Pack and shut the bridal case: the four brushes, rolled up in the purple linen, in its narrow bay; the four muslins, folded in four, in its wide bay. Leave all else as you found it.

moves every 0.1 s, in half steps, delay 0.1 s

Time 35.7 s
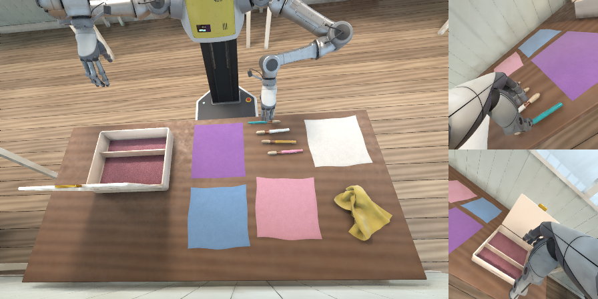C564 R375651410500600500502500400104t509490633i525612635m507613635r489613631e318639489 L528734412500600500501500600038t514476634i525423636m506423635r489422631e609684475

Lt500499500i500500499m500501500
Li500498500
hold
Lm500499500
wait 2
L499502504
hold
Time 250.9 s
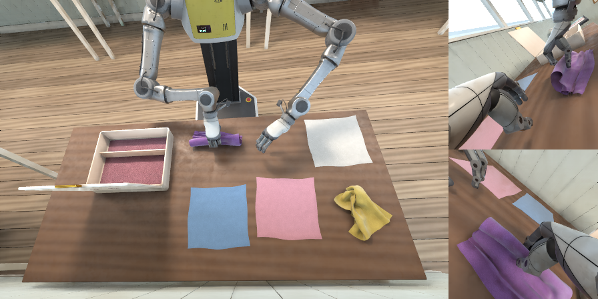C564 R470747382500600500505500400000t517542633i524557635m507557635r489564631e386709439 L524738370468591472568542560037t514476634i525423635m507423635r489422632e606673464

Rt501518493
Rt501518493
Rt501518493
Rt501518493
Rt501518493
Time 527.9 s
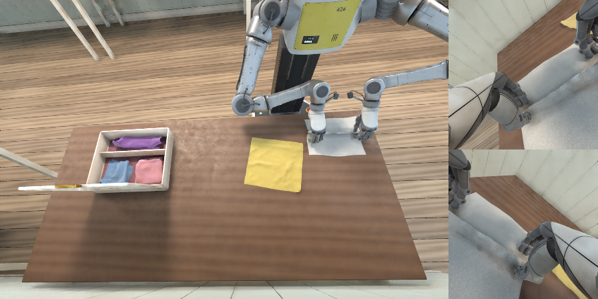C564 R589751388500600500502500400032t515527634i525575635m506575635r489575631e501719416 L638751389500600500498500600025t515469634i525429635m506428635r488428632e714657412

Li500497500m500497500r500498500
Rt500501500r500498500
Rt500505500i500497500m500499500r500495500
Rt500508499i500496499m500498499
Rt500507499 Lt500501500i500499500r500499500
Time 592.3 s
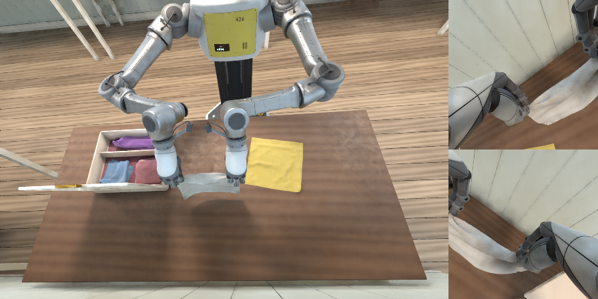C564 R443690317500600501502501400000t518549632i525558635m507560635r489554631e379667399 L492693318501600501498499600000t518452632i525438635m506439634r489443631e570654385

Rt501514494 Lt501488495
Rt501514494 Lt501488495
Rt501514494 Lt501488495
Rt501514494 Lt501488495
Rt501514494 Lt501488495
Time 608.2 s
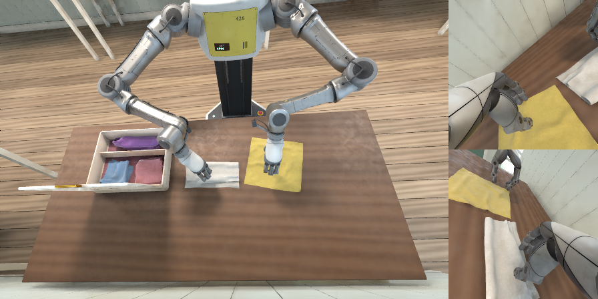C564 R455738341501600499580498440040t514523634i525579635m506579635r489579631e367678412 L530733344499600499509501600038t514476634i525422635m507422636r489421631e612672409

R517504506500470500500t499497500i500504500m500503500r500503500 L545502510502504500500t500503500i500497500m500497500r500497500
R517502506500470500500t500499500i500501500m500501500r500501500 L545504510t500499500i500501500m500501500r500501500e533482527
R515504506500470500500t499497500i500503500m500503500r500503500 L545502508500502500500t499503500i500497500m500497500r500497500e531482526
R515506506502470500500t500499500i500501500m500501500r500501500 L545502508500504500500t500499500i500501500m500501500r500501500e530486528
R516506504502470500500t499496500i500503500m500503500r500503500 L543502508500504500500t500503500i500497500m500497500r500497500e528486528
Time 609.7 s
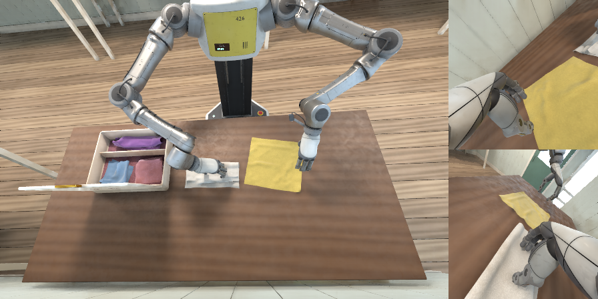C564 R465749343501600500600499502059t512513634i525588635m507588635r489589631e381680401 L562734349499600500517500599053t513484634i525415635m506415635r489414631e632662431

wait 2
L500500502
hold
R498502502
R498504502
R500506502
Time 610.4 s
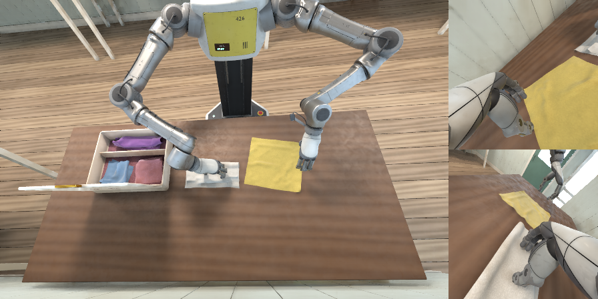C564 R465750343501600500600499502059t512513634i525588635m507588635r489589631e381680401 L562734349499600500517500599053t513484634i525415635m506415635r489414631e633662431

R500508502
R500508502
R500506502
R499508504
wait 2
R500508502502500500500
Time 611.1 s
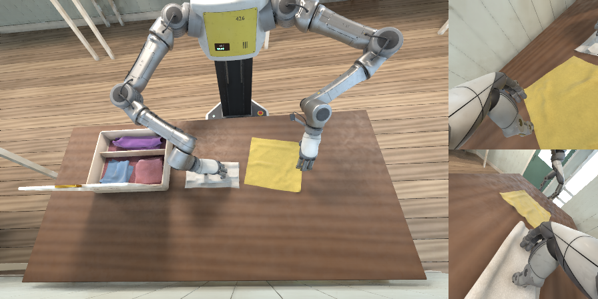C564 R465751343501600500600499502059t512513634i525588635m507588635r489589631e382681401 L562734349499600500517500599053t513484634i525415635m506415635r489414631e633662431

Rm500501500
R500508502502500502500t501503500i500498500m500498500r500498500
Rt501506500i500495500m500495500r500495500
R497506504
Ri500495500m500495500r500495500
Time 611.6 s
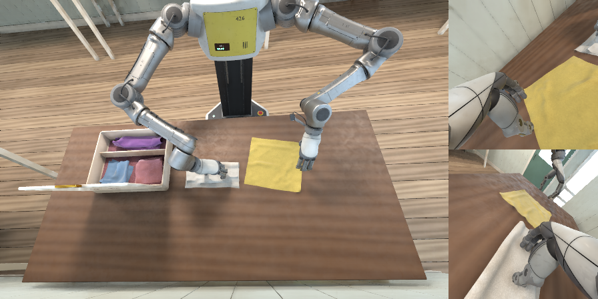C564 R465751343500600500600500502054t513516634i525586635m507585635r489586631e382681401 L562734349499600500517500599053t513484634i525415635m506415635r489414631e633662431

R497508504t501504500i500495500m500496500r500495500
Rt501504500i500495500m500496500r500495500
Rt501504500i500495500m500496500r500495500
Rt501505500i500495500m500496500r500495500
Rt501505500i500495500m500496500r500495500
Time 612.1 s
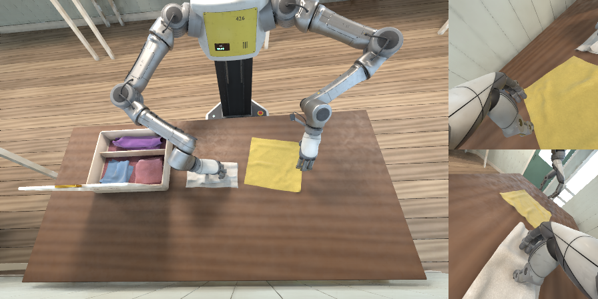C564 R465751343500600501600500502046t513519634i525581635m507580635r489579631e382681401 L562734349499600500517500599053t513484634i525415635m506415635r489414631e633662431

Rt501505500i500495500m500496500r500495500
Rt501505500i500495500m500496500r500495500
Rt501505500i500495500m500496500r500495500
Rt501506500i500495500m500496500r500495500
Rt501506500i500495500m500496500r500495500
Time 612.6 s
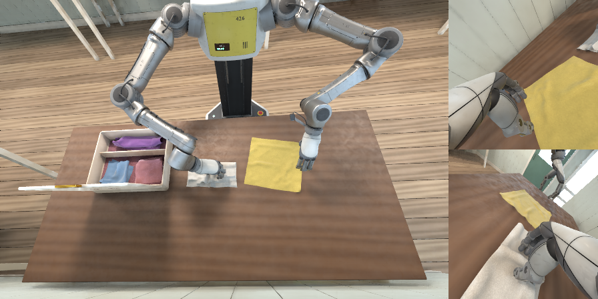C564 R465751343500600501600500502035t514523634i525575635m507574635r489571631e382681401 L562734349499600500517500599053t513484634i525415635m506415635r489414631e633662431

Rt501506500i500495500m500496501r500495500
R500508502t501507500i500495500m500496501r500495500
Rt501507500i500495500m500495500r500494500
Rt501507500i500495500m500494500r500494500
Rt501507500i500494500m500495500r500494500
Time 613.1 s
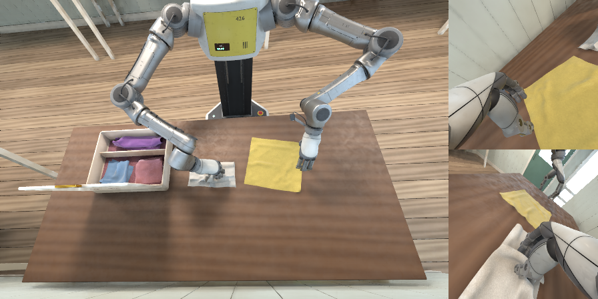C564 R465751343499600501600501502022t515530635i525568636m507568636r489563632e382680401 L562734349499600500517500599053t513484634i525415635m506415635r489414631e633662431

Rt501507500i500494500m500495500r500494500
R499508504t501508499i500494500m500494500r500494500
Rt501508499i500494500m500495500r500494500
R499506504t501508500i500494500m500494500
Rt501506500i500494500m500494500
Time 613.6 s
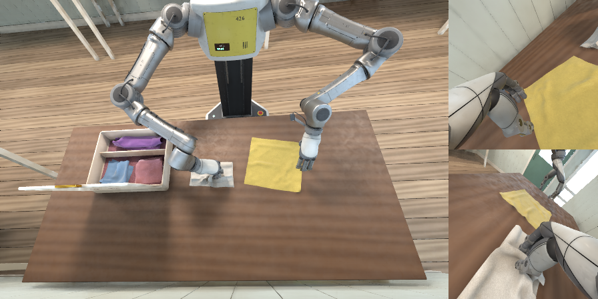C564 R465751343499600501600501502004t517539635i525558636m507559636r489553632e382680401 L562734349499600500517500599053t513484634i525415635m506415635r489414631e633662431

R499508504t501508499i500493498m500494499
Rt501503499m500493499
Rt502515496i498493498m499496498
R497508504t503525492i497490496m499493496
Rt504531489i496487495m499492495
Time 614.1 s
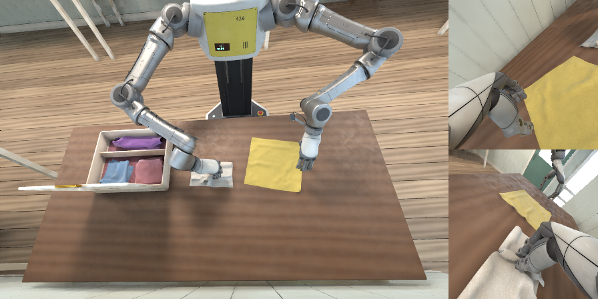C564 R465751343499600500600501502001t516538636i526554636m507556637r489552632e382680401 L563734349499600500517500599053t513484634i525415635m506415635r489414631e633662431

Rt504530489
Rt504529489
Rt504529489
Rt504529489
R500502502t504529489
Rt504529489
R500502502t504529489
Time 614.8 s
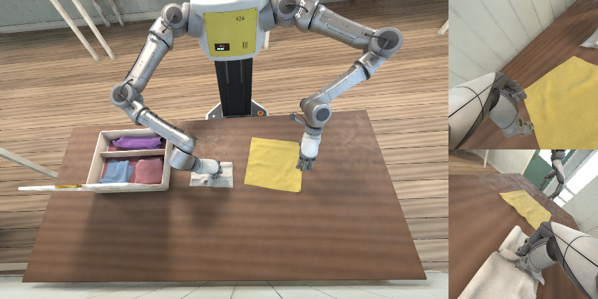C564 R465750343499600501600501502000t517540636i527554636m507558637r489552632e382680401 L562734349499600500517500599053t513484634i525415635m506415635r489414631e633662431

R499496504t504529489
R499488504t504529489
R500482502t504529489
R500480502t504529489
R498480502t504529489
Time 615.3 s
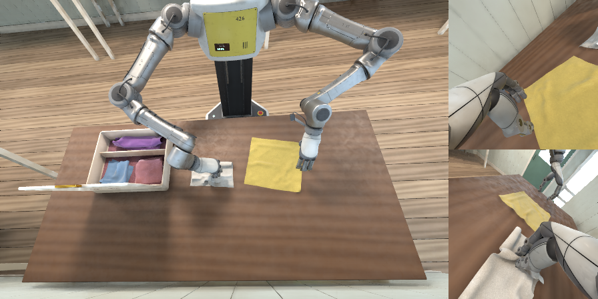C564 R465747343499600501600501502000t517540636i527554636m507558637r489552632e381678401 L562734349499600500517500599053t513484634i525415635m506415635r489414631e633662431

R498480502t504529489
R500478502t504529489
R500480502t504529489
R500482502t504529489
R500484502t504529489
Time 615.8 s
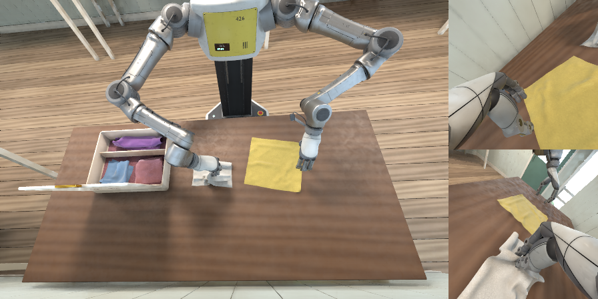C564 R465742343499600501600501502000t517540636i527554636m507558637r489552632e380676401 L562734349499600500517500599053t513484634i525415635m506415635r489414631e633662431

R500488500t504529489
R500494502t504529489
R500498502t504529489
Rt504529489
Rt504529489
Rt504529489
R500500502498500500500t504529489
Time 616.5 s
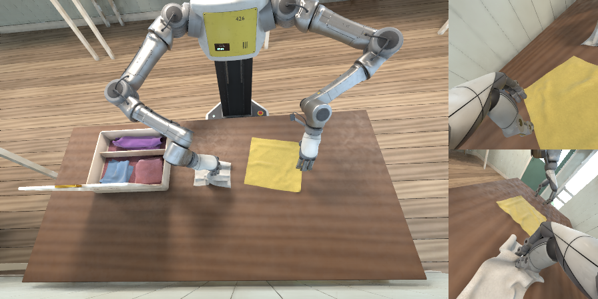C564 R465739343499600501600501502000t517540636i527554636m507558637r489552632e380675400 L562734349500600500517500599053t513484634i525415635m506415635r489414631e633662431

R500496502t504529489
R498490502t504529489
R498480502t504529489
R498470502t504529489
R498460500t504529489
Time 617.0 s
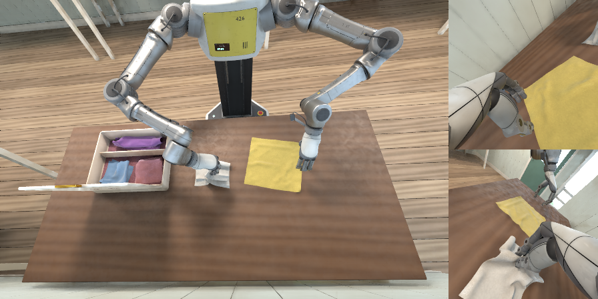C564 R465736343500600500600500502000t517540636i527554636m507558637r489552632e379673401 L562734349499600500517500599053t513484634i525415635m506415635r489414631e633662431

R498454500500500498500t504529489
R496450501t504529489e492470499
R491450505t504529489e490468501
R485450508t504529489e485472506
R478454511t504529489e483474508
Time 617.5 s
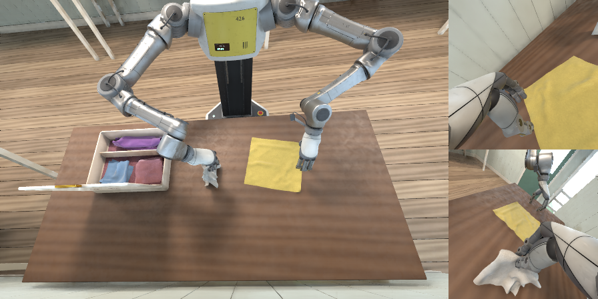C564 R463723343500600500600500502000t517540636i527554636m507558637r489552632e375665401 L562734349499600500517500599053t513484634i525415635m506415635r489414631e633662431

R472460514t504529489e476474515
R467464518t504529489
R463470521t504529489
R459474522500498500500t504529489
R457478520t504529489
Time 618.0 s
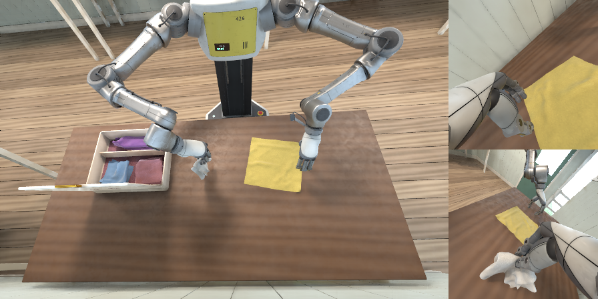C564 R455712348501600500600499502000t517540636i527554636m507558637r489552632e367659407 L562734349499600500517500599053t513484634i525415635m506415635r489414631e633662431

R455480518t504529489
R452484513t504529489
R450488509t504529489
R449494501t504529489
R452498497t504529489
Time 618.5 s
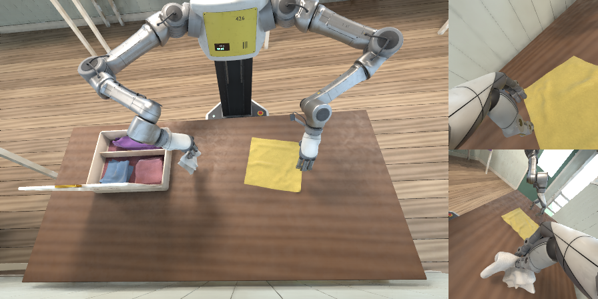C564 R442707351501600499600499503000t517540636i527554636m507558637r489552632e360656414 L562734349499600500517500599053t513484634i525415635m506415635r489414631e633662431

R458500496t504529489
R468502498t504529489e490492511
R478502497t504529489
R486500498t504529489
R492500501t504529489
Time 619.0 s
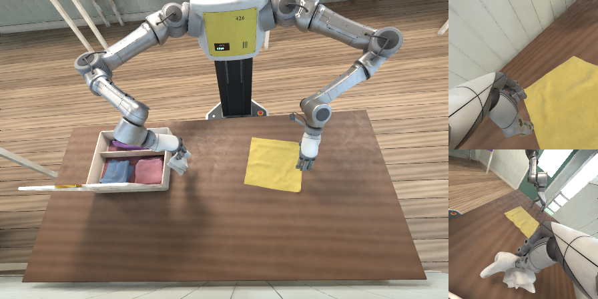C564 R432707350501600500600499503000t517540636i527554636m507558637r489552632e358654417 L562734349500600500517500599053t513484634i525415635m506415635r489414631e633662431

R492502503t504529489
R484504502t504529489
R476504501t504529489
R469506502500502498500t504529489
R464506501t504529489
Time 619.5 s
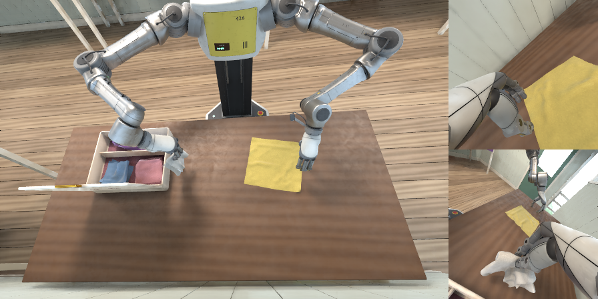C564 R429708349501600500600499503000t517540636i527554636m507558637r489552632e357654419 L562734349500600500517500599053t513484634i525415635m506415635r489414631e633662431

R460506500500500498500t504529489
R460506500t504529489
R460508500t504529489
R460510500500500498500t504529489
R458510500t504529489
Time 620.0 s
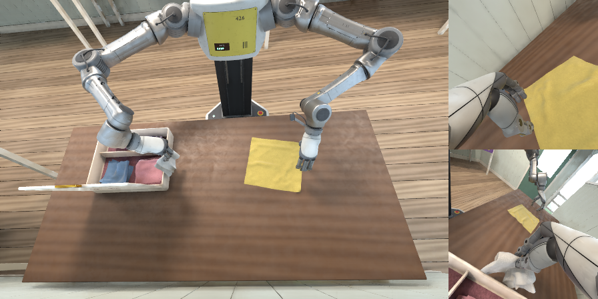C564 R418709349502600500600498502000t517540636i527554636m507558637r489552632e354655423 L562734349500600500517500599053t513484634i525415635m506415635r489414631e633662431

R459512502500500498500t504529489
R462514501501500496500t504529489e492498511
R462518501499500496500t504529489
R464520501499500496500t504529489
R465522501501500494500t504529489
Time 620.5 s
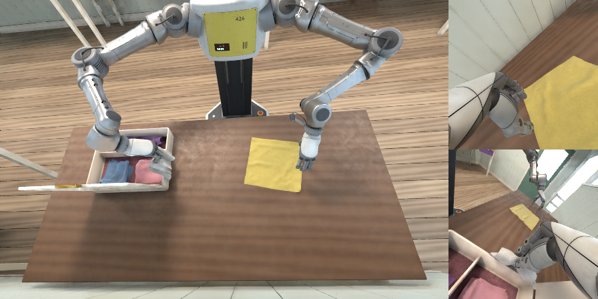C564 R406714349506600499600494502000t517540636i527554636m507558637r489552632e351656427 L562734349500600500517500599053t513484634i525415635m506415635r489414631e633662431

R465526501501500494500t504529489
R468528500501500494500t504529489
R470530500501500494500t504529489
R469530502499500494500t504529489
R469530502499500492500t504529489
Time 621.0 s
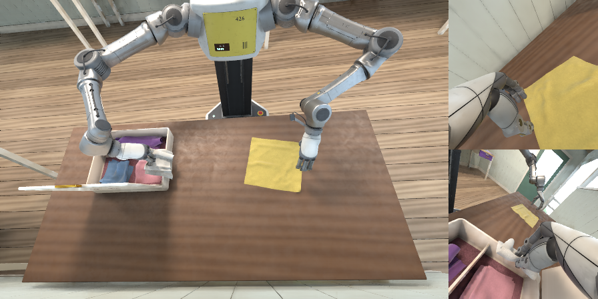C564 R397721349513599500599487502000t517540636i527554636m507558637r489552632e350661428 L562734349500600500517500599053t513484634i525415635m506415635r489414631e633662431

R469530502501500492500t504529489
R472532500501500494500t504529489
R474532500499500494500t504529489
R473534502499500492500t504529489
R474534500501500492500t504529489
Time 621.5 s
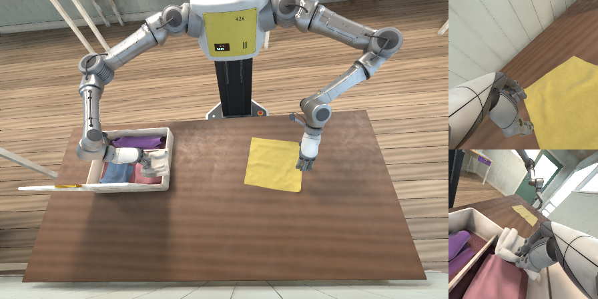C564 R389729348520598500598480502000t517540636i527554636m507558637r489552632e351667428 L562734349500600500517500599053t513484634i525415635m506415635r489414631e633662431

R474534500501500494500t504529489
R474532500499500494500t504529489e512520488
R471532502499500492500t504529489e514518486
R471532502501500492500t504529489
R472532500501500494500t504529489
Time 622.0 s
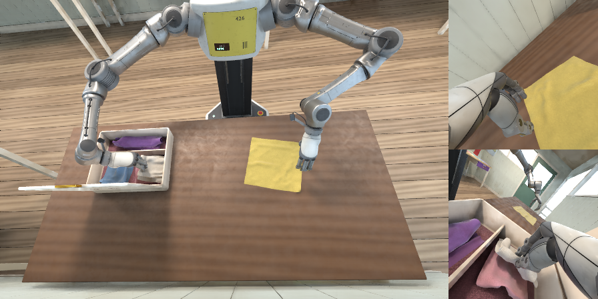C564 R382738348528596500596472502000t517540636i527554636m507558637r489552632e355673425 L562734349500600500517500599053t513484634i525415635m506415635r489414631e633662431

R474528498499500494500t504529489
R478524501499500494500t504529489
R484520502501500496500t504529489
R490514501500500498500t504529489
R494508501t504529489
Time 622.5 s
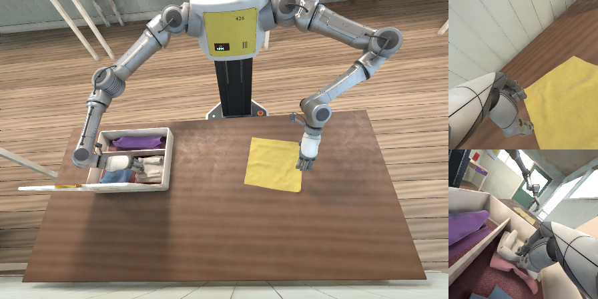C564 R376744348534594500594466502000t517540636i527554636m507558637r489552632e359678421 L562734349500600500517500599053t513484634i525415635m506415635r489414631e633662431

Rt504529489
Rt504529489
Rt504529489
Rt504529489
Rt504529489
R500500502500500498500t504528489
R498500502t502521492i496492496m499493496r500503500
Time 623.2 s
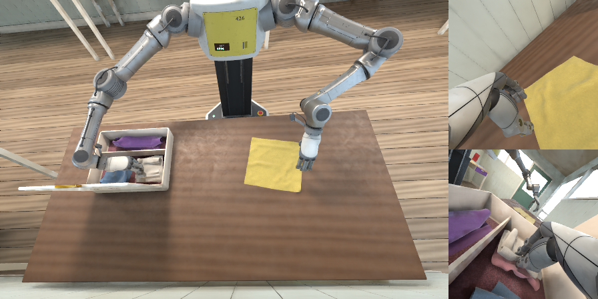C564 R375745348534594500594466502000t517540636i527554636m507558637r489552632e361678419 L562734349500600500517500599053t513484634i525415635m506415635r489414631e633662431

R496498501t502512496i497497498m500495497
R495498503t500502498i499504499m500501498r500508500
R495498503t501504499i498502500m500499499r500504500
R496498501t500500499i498504500m499502499r500506500
R496496501502500500500t500501499r500503500
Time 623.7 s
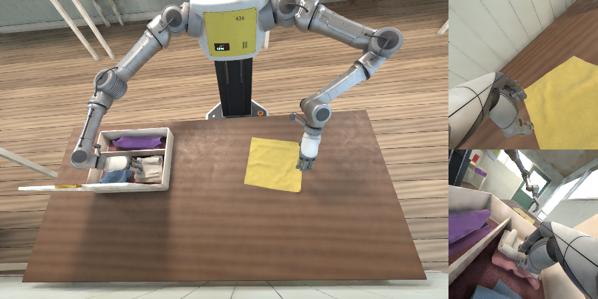C564 R374745348535594500594465502002t517541635i526558636m507559636r489558632e361678419 L562734349500600500517500599053t513484634i525415635m506415635r489414631e633662431

R498494502502500502500t500497499i499506499m500505499r500506500
R500492502t500499499i500502499m500501499r500501500
R500486502499500504500t499496500i501503500m500503500r500503500
R502478502499500506500m500502500r500502500
R502470502499500508500t499494500i500505500m500506500r500506500
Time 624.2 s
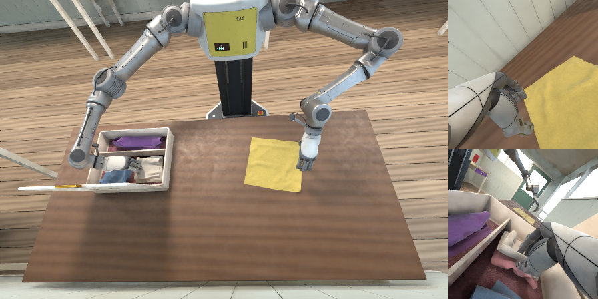C564 R374742348533595501595467502009t517538634i525563635m506563635r489563632e359676420 L562734349500600500517500599053t513484634i525415635m506415635r489414631e633662431

R503462505501502510500t500497500i500502500m500503500r500503500
R507458505500506512500t499495500i500505500m500505500r500505500e470462526
R512456504500508514500t500498500i500502500m500502500r500502500e470458528
R515456506500510514500t499495500i500505500m500505500r500505500e472458530
R519454507500514514500t500498500i500502500m500502500r500502500
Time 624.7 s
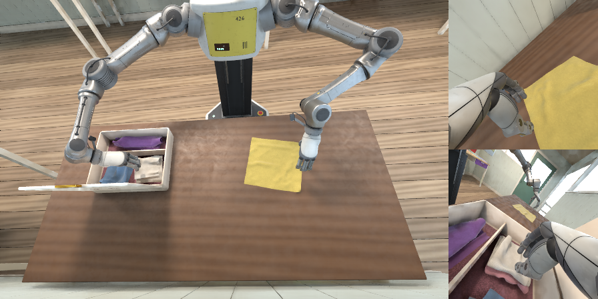C564 R375732348522597501597478498020t516533634i525568635m506569635r489569632e353668426 L562734349500600500517500599053t513484634i525415635m506415635r489414631e633662431

R525454508500518514500t499495500i500505500m500505500r500505500
R531458508500520514500t500498500i500502500m500502500r500502500
R537466507502522512500t499495500i500505500m500505500r500505500
R541472508503524508500t500498500i500502500m500502500r500502500
R545478508501526506500t499495500i500505500m500504500r500505500
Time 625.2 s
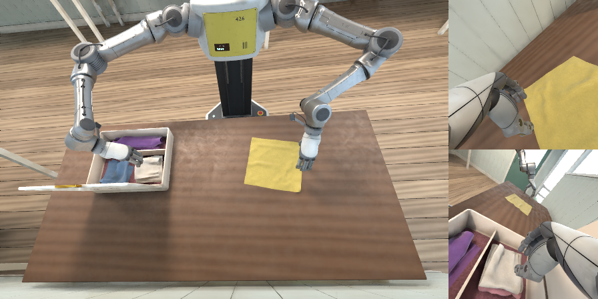C564 R383720350507600500597493479031t515527634i525574635m506575635r489575632e346655437 L562734349500600500517500599053t513484634i525415635m506415635r489414631e633662431

R547482509499526504500t500498500i500502500m500502500r500502500
R549484509499526504500t499495500i500505500m500505500r500505500
R549486509500528502500t500498500i500502500m500502500r500501500
R549488509500526502500t499495500i500505500m500504500r500504500e496474512
R545488508502524502500t500498500i500502500m500501500r500502500
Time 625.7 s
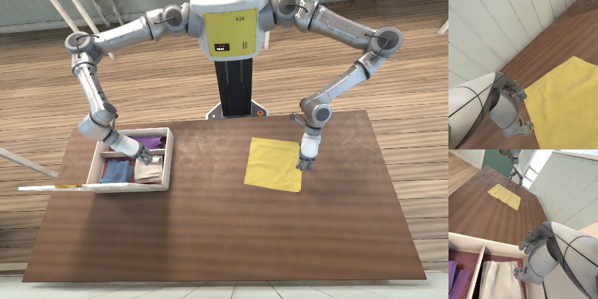C564 R396716351502600500589498454041t514523634i525579635m506580635r489580632e344648441 L562734349500600500517500599053t513484634i525415635m506415635r489414631e633662431

R539490507500520502500t499495500i500504500m500505500r500505500
R531494506500516502500t499496500i500504500m500505500r500504500
R522494505500512500500
R512496504500508500500
R504500503t500499500
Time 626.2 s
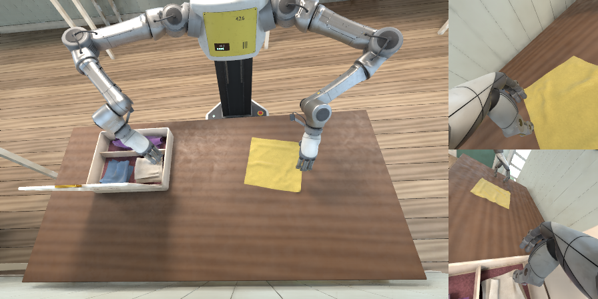C564 R404713353501600500581500441052t513517634i525585635m506586635r489585632e344645442 L562734349500600500517500599053t513484634i525415635m506415635r489414631e633662431

hold
hold
R502502502
R506502503500502500500 L502502502
R514502504500506500500 L502504502
R528504504500510500500 L500506500
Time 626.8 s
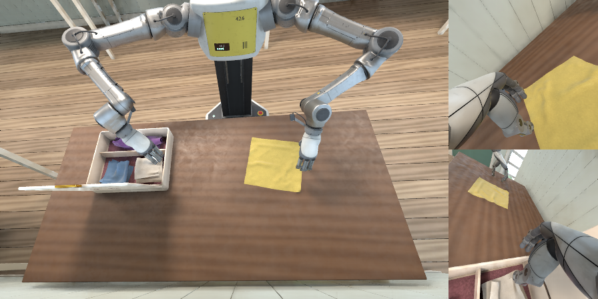C564 R405713353500600501579500439053t513517634i525585635m506586635r489585632e344646441 L562734349500600500517500599053t513484634i525415635m506415635r489414631e633662431

R542506504500516500500 L500506500
R556506504500522500500 L500506500
R568506505498526500500 L500506500
R574508508498528500500 L500506500
R576510508498530500500 L500506502
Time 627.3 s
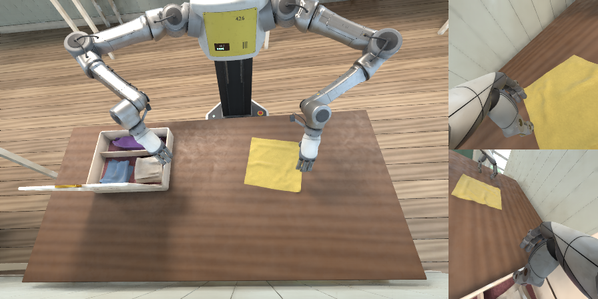C564 R420715353500600501566500425053t513516634i525585635m506586635r489585632e346651436 L563735349500600500517500599053t513484634i525415635m506415635r489414631e632663431

R576508507498530500500 L500506502
R576508507500530500500 L500506500
R576510507500530500500e538550445 L500506500
R576512505498528500500e544546442 L500506500
R576512505498526500500e553552441 L500506500
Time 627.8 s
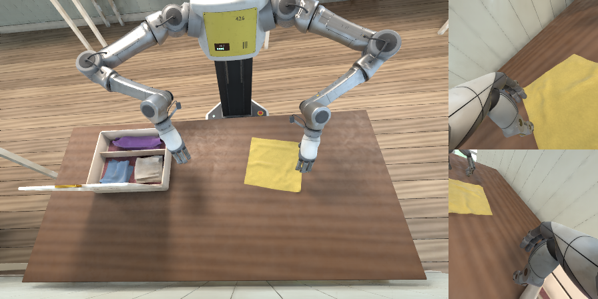C564 R440717354500600500542500409053t513516634i525585635m506586635r489585632e355665422 L562737348500600500517500599053t513484634i525415635m506415635r489414631e632664430

R576516507500524500500
R574520506500520500500 L500506500
R574520504500520500500 L500506500
R574522504500520500500 L500506502
R574522504498520502500 L500506502498502500500
